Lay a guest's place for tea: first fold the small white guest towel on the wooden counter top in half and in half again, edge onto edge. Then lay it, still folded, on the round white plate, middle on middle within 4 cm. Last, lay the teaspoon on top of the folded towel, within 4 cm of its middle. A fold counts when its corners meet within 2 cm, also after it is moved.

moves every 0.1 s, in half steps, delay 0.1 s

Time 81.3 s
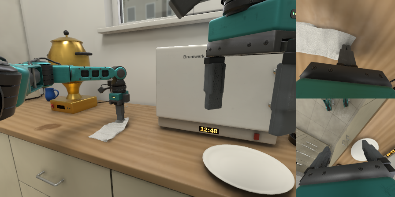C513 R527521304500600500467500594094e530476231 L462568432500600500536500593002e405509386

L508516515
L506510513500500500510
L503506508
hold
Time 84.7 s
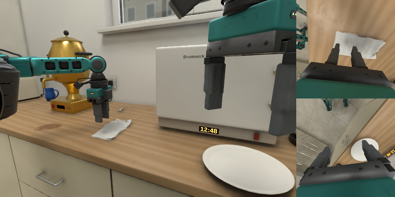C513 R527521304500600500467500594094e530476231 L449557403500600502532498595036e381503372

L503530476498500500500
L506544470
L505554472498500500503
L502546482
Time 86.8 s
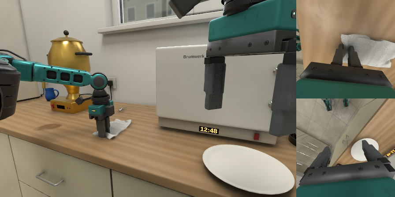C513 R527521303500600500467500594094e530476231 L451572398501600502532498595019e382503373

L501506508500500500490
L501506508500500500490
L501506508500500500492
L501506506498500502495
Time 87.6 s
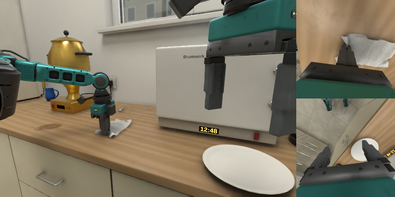C513 R527521303500600500467500594094e530476231 L451572401501600502532498595003e383503373

L501476508492500503490e509508507
L504462513492500503500e511514509
L506458517492500503500e517508512
L504472513
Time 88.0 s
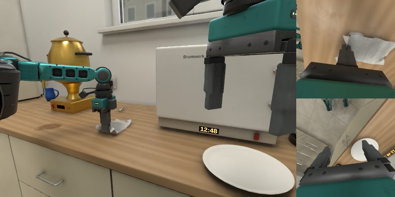C513 R527521304500600500467500594094e530476231 L452565404499600496532504595003e386505375

hold
hold
hold
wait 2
L508482519496500501500
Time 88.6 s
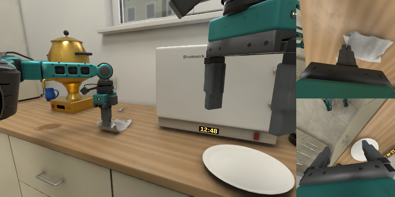C513 R527521304500600500467500594094e530477231 L452563404499600495532505595003e386505376

L513466538489500505500
L518468551479500507500
L519478557472500511500
L521494559468502512500
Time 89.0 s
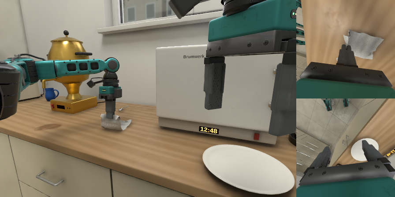C513 R527521304500600500467500594094e530477231 L456557415494598481531520593003e399508383

L521510557470502510500
L518526549483500506500
L515534542
L510538535
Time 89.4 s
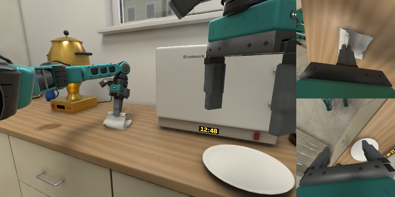C513 R527521304500600500467500594094e530477231 L460561425489594466530535589003e417512388

L509538525
L506534515
L501526508
L500514504
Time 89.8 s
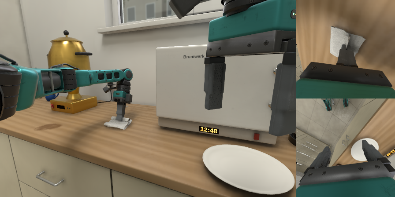C513 R527521304500600500467500594094e530477231 L461569429489594467530534589003e422515389

hold
hold
L500500500
L500500500500500500519
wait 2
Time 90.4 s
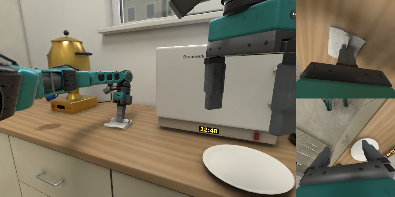C513 R527521304500600500467500594094e530477231 L461569429489594467530534589003e422515389

hold
hold
hold
L500500502502500500500
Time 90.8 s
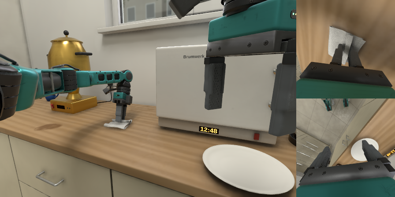C513 R527521304500600500467500594094e530477231 L461569429489594467530534589022e422515389

L501502506513500496500
L505502511523500491500
L509502523530500490500
L514502536530500490500
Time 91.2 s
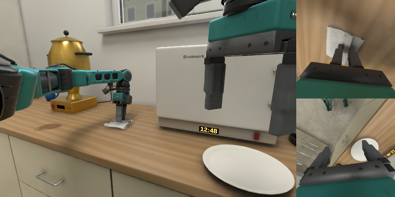C513 R527521304500600500467500594094e530477231 L462569431493598479532522592022e415513388

L515502544528500489500
L515498544525500491500
L508478529515500496500
L501454506506500499512
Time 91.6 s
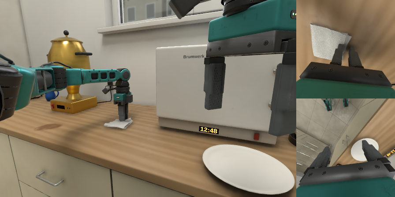C513 R527521304500600500467500594094e530477231 L464569440500600499532502595022e414512388

L487440478
L473440454500500500524
L470456448
L475474455
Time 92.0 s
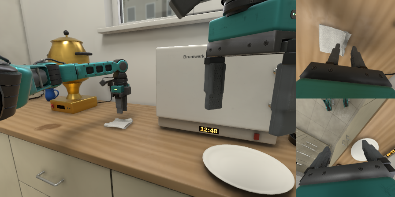C513 R527521304500600500467500594094e530477231 L461557434500600500532500595043e405509385

L485490474
hold
hold
L500500500
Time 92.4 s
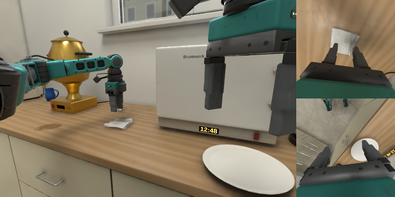C513 R527521304500600500467500594094e530477231 L458555430500600500532500595046e401508384

L498502500500500500491
L490518499
L480536498500504500483
L478552495500506500500
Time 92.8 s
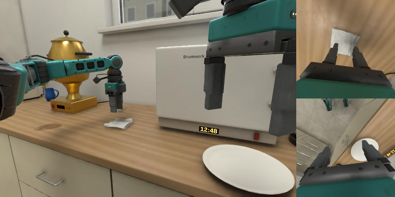C513 R527521304500600500467500594094e530477231 L457557429500600500533500595035e399507383

L480560496500504500491e483500494
L488552499500504498500e490504497
L496534500500504498500
L498524500
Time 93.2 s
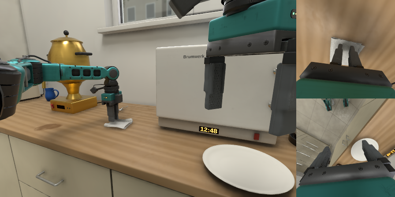C513 R527521304500600500467500594094e530476231 L453569429500600500536500593022e397507382

L500518500500500500512
L502510502500500500500
L501506504500500500524
L503506508
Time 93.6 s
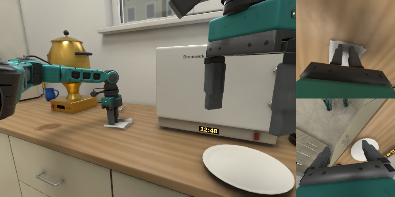C513 R527521303500600500467500594094e530476231 L453571429500600500537500593022e397507382

L505506511500500500532
L505506511
L505506511
L503506508
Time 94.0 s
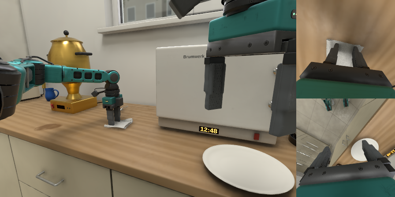C513 R527521304500600500467500594094e530476231 L454571431501600500537500593051e399508383

L501504506
L501496506
L502486502500500500506
L509464495
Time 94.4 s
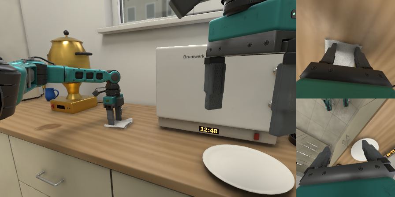C513 R527521304500600500467500594094e530476231 L455571432500600500537500593054e400508383

L513446490
L516440488
L516444488
L509466493
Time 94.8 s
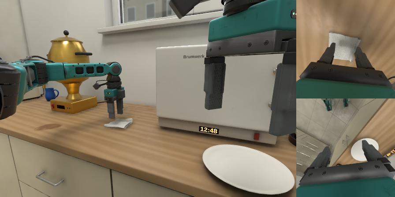C513 R527521304500600500467500594094e530476231 L458559430500600500537500593060e400508384

hold
L500500500
hold
L500500498500504500500
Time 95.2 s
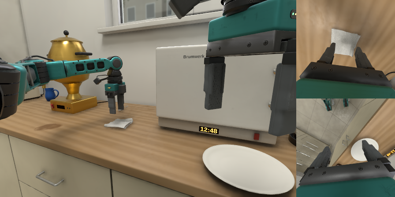C513 R527521304500600500467500594094e530476231 L458556430500600500537500593060e401508384

L499506490500516500500
L498510480500530500500
L499510474500536500500
L499510474500536500500
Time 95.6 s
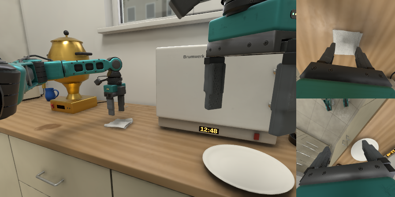C513 R527521304500600500467500594094e530476231 L458558426500600500554500584060e398507383

L499512476500536502500
L499510478500542502500
L500506486498564500500
L499502494498588500500
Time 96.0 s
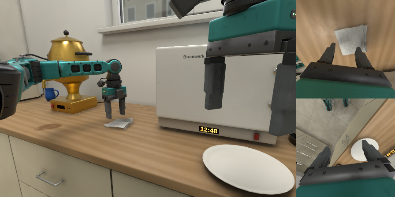C513 R527521304500600500467500594094e530476231 L458560421500600500581501559060e396506382

L500500500500598500500e498506500
L500500500500600498500
L502500500500600500500
L500500500500594500500
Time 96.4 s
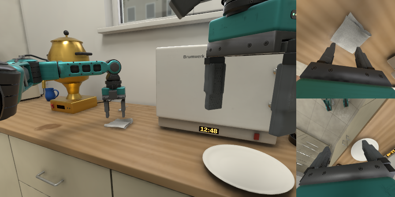C513 R527521304500600500467500594094e530477231 L458560421500600500599500488060e396507382

L500500500500560500500
hold
hold
L500500500500500500500
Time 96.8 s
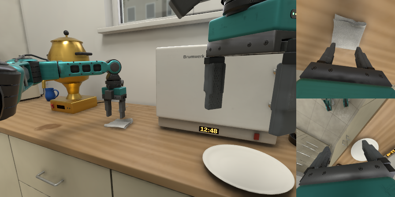C513 R527521304500600500467500594094e530477231 L458560421500600500593500462060e396507382

hold
L500504500
L500524502
L500542502
L500546502
L500538502
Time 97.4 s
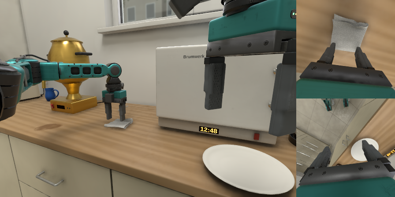C513 R527521304500600500467500594094e530477231 L458566421500600500593500463060e396507382

L500530500
L502522500
L502510500500498500497
L500506500500500500490
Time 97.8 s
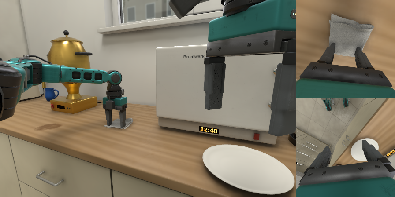C513 R527521303500600500467500594094e530477231 L458571422500600500593500463059e397507382

L500506500500500500490
L500506498500500500490
L500506500498500500490
L498506500498500498490
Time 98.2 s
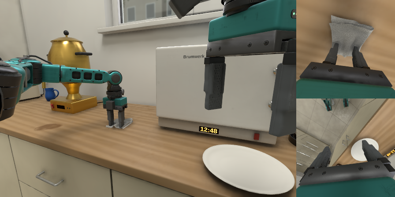C513 R527521303500600500467500594094e530477231 L458571422500600500593501463038e397507382

L500506500500500498490
L500506498500500500500
hold
hold
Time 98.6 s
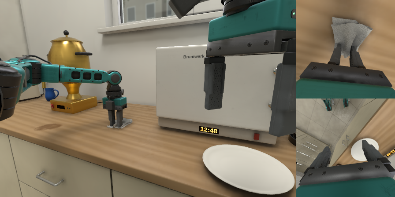C513 R527521304500600500467500594094e530477231 L458571422500600500593500463028e397507382

hold
L500506500498500500490
L500506500498500500490
L500506500500500500490
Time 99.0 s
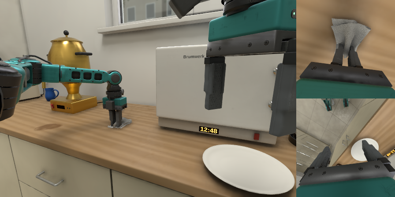C513 R527521303500600500467500594094e530477231 L458571422500600500593500463018e397507382

L502506498500500500491
L500506500498500500491
L500506500498502500493
L498506500500500500495
